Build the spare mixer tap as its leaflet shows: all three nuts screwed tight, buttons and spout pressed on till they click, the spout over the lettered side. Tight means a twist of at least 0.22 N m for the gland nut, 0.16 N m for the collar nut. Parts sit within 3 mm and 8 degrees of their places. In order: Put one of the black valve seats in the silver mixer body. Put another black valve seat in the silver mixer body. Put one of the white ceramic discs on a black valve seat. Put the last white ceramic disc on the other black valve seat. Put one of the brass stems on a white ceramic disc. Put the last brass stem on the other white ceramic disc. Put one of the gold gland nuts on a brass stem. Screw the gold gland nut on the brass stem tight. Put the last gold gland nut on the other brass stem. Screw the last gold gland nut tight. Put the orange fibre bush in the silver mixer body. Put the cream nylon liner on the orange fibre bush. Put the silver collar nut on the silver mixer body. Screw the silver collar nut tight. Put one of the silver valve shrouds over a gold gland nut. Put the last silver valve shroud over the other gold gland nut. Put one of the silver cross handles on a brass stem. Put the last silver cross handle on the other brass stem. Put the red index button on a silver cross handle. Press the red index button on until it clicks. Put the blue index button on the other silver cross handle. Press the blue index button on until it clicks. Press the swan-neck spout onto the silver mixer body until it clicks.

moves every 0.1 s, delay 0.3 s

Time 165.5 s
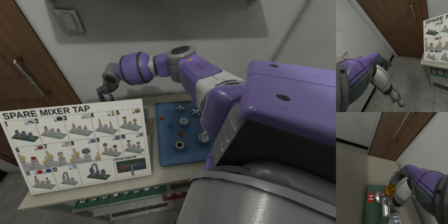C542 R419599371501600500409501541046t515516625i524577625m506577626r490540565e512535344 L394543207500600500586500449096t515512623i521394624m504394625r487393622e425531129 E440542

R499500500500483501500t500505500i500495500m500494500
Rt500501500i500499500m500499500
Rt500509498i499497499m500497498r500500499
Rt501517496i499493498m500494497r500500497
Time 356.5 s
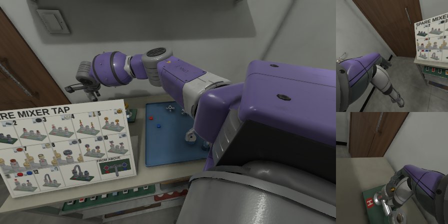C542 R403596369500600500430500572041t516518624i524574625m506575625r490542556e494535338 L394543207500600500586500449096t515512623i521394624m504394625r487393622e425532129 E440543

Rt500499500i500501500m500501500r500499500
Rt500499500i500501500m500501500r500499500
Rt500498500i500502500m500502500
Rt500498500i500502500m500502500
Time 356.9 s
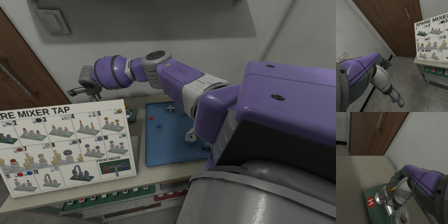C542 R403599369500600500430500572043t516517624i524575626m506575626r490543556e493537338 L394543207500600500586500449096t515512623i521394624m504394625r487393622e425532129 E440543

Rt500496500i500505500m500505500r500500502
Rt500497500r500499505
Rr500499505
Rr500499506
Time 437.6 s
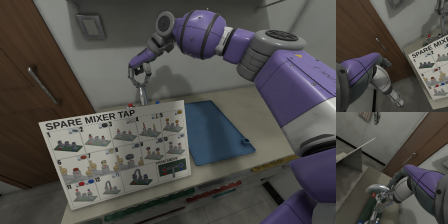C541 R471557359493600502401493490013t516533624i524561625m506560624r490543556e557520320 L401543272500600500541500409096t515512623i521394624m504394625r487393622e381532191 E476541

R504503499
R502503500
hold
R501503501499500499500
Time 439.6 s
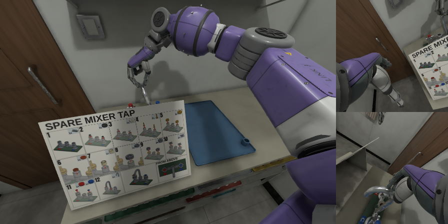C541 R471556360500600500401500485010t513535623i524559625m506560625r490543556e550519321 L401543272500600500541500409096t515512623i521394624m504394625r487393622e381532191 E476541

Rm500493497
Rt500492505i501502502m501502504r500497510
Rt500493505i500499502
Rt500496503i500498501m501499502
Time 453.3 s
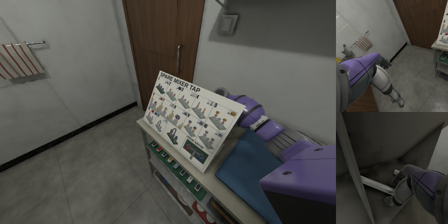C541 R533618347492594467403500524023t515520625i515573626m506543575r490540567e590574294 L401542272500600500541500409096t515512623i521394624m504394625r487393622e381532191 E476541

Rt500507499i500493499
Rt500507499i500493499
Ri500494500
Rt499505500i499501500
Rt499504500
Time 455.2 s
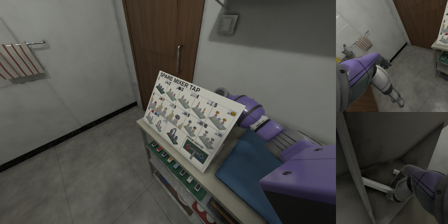C541 R533618347493594467403501524004t516534624i517562625m506544570r490540561e590574294 L401542272500600500541500409096t515512623i521394624m504394625r487393622e381532191 E476541

R500499500
R500495501m500500497
R500492505t503527488i505475489m500500497r500501499
R500491508t502519493i503483494r500501499
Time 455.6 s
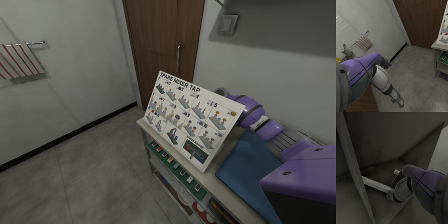C541 R533618347493594467403501524004t516534624i515562625m506544566r490541558e590574294 L401542272500600500541500409096t515512623i521394624m504394625r487393622e381532191 E476541

R501492512t501513496i502488496m500501498
R502492514t501515495i503485495r499501499
R502492515t501518494i503481494m500501500
R502493513t501520493i503478492
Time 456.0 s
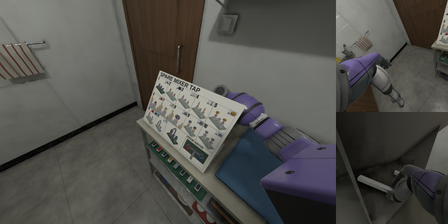C541 R533615349492594467403500524005t516534624i515563625m506544563r490542556e590573295 L401542272500600500541500409096t515512623i521394624m504394625r487393622e381532191 E476541

Rt502523491i504475490
R501499503t502526489i505472488
Rt502528487i506470486
hold
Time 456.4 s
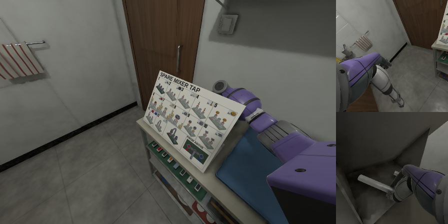C541 R534612355492594467403500524005t516534624i515564625m506545562r489543556e586572299 L401542272500600500541500409096t515512623i521394624m504394625r487393622e381532191 E476541

hold
R503492507505498500500t503527488
R506484514511497499500
R509477520515496498500
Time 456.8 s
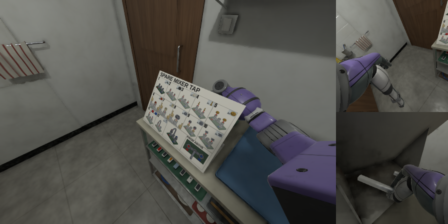C541 R534612355492594467403501524004t516535624i515563625m506545563r489543556e585572300 L401542272500600500541500409096t515512623i521394624m504394625r487393622e381532191 E476541

R510476521516495497500
R511475521517495497500
R511475520517495497500
R513473517518495497500
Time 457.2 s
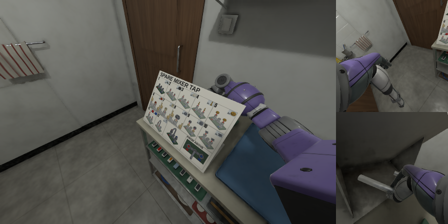C541 R537606362496598481402499519004t517535624i515563625m506545563r489543556e586569301 L401542272500600500541500409096t515512623i521394624m504394625r487393622e381532191 E476541

R514472514518495497500
R515471510519495498500
R515472506519495500500
R516471502519494500500
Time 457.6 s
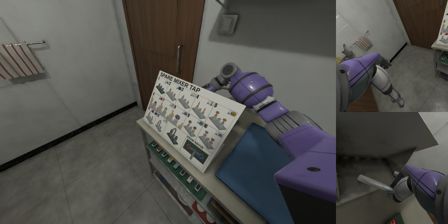C541 R542596370501600506401500512004t517535624i515563625m506545563r489543556e589564302 L401542272500600500541500409096t515512623i521394624m504394625r487393622e381532191 E476541

R518471499519494500500
R518471497519495501500
R519472495519495501500
R519473495519494500500
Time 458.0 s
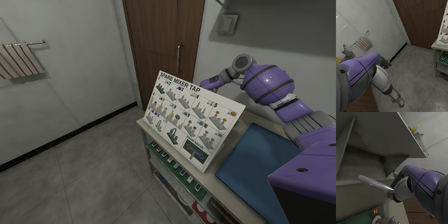C541 R548584374500595532400499504004t517535624i515563625m506545563r489543556e597560297 L401542272500600500541500409096t515512623i521394624m504394625r487393622e381532191 E476541

R520474497520494500500t501527489i506470486
R520479500519494500500
R521485502518494501500
R521490503517492502500
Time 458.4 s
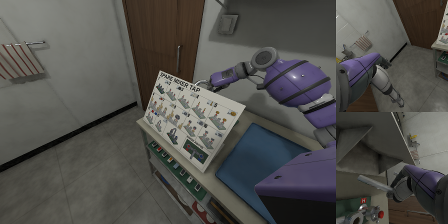C541 R556572373496582557400499496004t517535624i515563625m506545563r489543556e607556287 L401542272500600500541500409096t515512623i521394624m504394625r487393622e381532191 E476541

R520495504516490503500t504528488
R518498505515488504500
R518501506515488504500
R518502507515487504500
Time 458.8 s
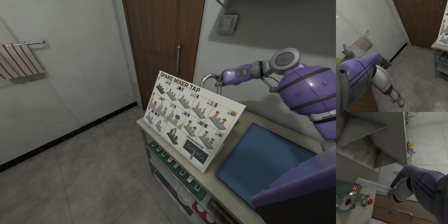C541 R564565374488565575401499485005t514534624i515562625m506545563r489543556e609561281 L401542272500600500541500409096t515512623i521394624m504394625r487393622e381532191 E476541

R518504508515487504500
R518504509514488504500
R515505509511490503500
R509503505507494502500
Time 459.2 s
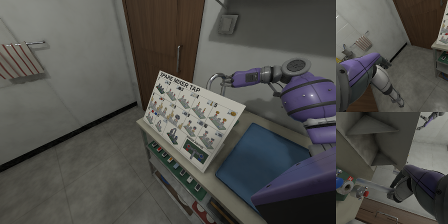C541 R571565377470546583406498467005t514534624i515562625m506545563r489543556e606569281 L401542272500600500541500409096t515512623i521394624m504394625r487393622e381532191 E476541

hold
hold
R500500500
hold
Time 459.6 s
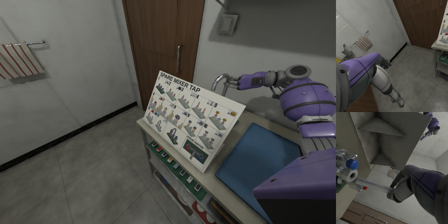C541 R576566380458533584410499455005t514534624i515562625m506545563r489543556e602569285 L401542272500600500541500409096t515512623i521394624m504394625r487393622e381532191 E476541

Rt506529488
hold
hold
R500505500497500503500
R501509501494500506500
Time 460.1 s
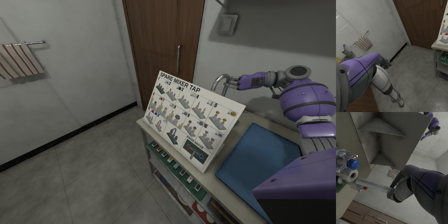C541 R576566380458533585410500456005t515534624i515562625m506545563r489543556e602569285 L401542272500600500541500409096t515512623i521394624m504394625r487393622e381532191 E476541

R500510501
R500507500
R500505499
hold
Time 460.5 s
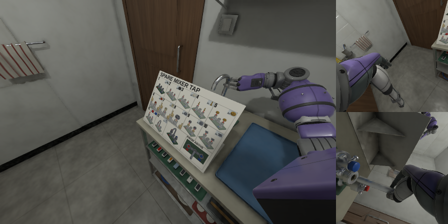C541 R576568380457535583410495456005t516534624i515562625m506545563r489543556e602570286 L401542272500600500541500409096t515512623i521394624m504394625r487393622e381532191 E476541

hold
hold
R500500500
hold
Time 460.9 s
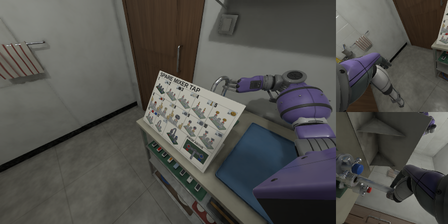C541 R576570380456535583410493456005t516534624i515562625m506545563r489543556e601571285 L401542272500600500541500409096t515512623i521394624m504394625r487393622e381532191 E476541

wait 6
R501500502
R502500503
R502499503
R502499503
hold
hold
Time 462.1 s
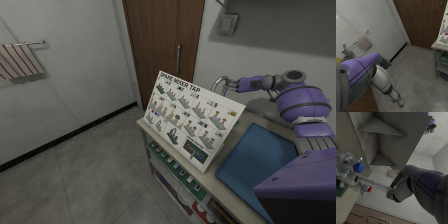C541 R577570381456535583410493456005t516534624i515562625m506545563r489543556e601570286 L401542272500600500541500409096t515512623i521394624m504394625r487393622e381532191 E476541

R500502500
R500504500
R500505500
R500506500
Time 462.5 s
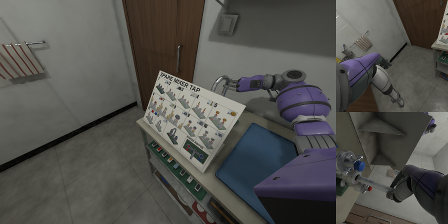C541 R577570382456535583411493456005t516534624i515562625m506545563r489543556e601569287 L401542272500600500541500409096t515512623i521394624m504394625r487393622e381532191 E476541

hold
hold
hold
R500503501
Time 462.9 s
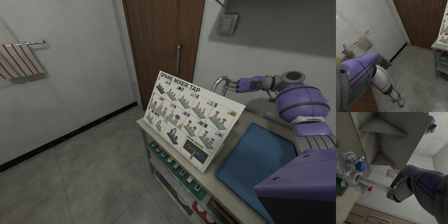C541 R577571382456534583410493456005t515534624i515562625m506545563r489543556e600570287 L401543272500600500541500409096t515512623i521394624m504394625r487393622e381532191 E476541

R500501501
R500499501
R500499500
R501499499
R501499498
R501499499
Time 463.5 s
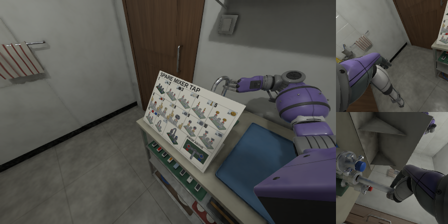C541 R577571382456535583410493456005t516534624i515562625m506545563r489543556e600570287 L401542272500600500541500409096t515512623i521394624m504394625r487393622e381532191 E476541

hold
R500502500
R500503500
R500504500
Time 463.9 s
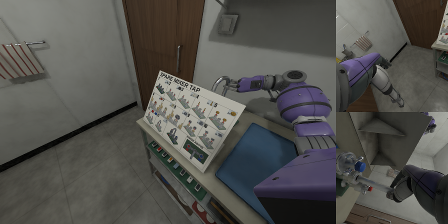C541 R577571381456535583410493456005t516534624i515562625m506545563r489543556e601570287 L401542272500600500541500409096t515512623i521394624m504394625r487393622e381532191 E476541

R500503500
hold
hold
hold
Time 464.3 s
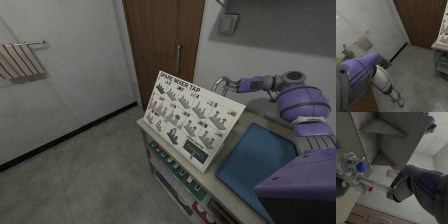C541 R577572381456535583410493456005t516534624i515562625m506545563r489543556e600570287 L401542272500600500541500409096t515512623i521394624m504394625r487393622e381532191 E476541

R498501498502500499500
R497502496503500497500
R497503496503500497500
R497504497503500498500
R498506499
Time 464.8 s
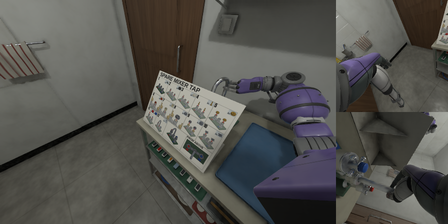C541 R577572381457535583410494456005t516534624i515562625m506545563r489543556e600571286 L401542272500600500541500409096t515512623i521394624m504394625r487393622e381532191 E476541

R499508499
R500508500
R500507500
R500504500
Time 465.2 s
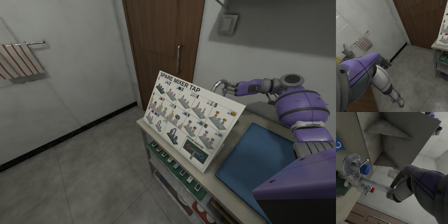C541 R576574380458533585410499456005t516534624i515562625m506545563r489543556e600573284 L401542272500600500541500409096t515512623i521394624m504394625r487393622e381532191 E476541

hold
hold
R500501501500496500500t505534484i507466482
R501500501500492500500t505535483i508465481
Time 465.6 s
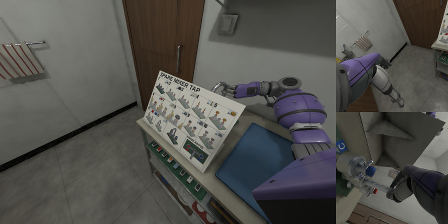C541 R576577380458533585410499456005t516534624i515562625m506545563r489543556e600574284 L401542272500600500541500409096t515512623i521394624m504394625r487393622e381532191 E476541

R501500501499490500500
R501500501499490500500
R501500502500490500500t505536482
R501500501500491500500
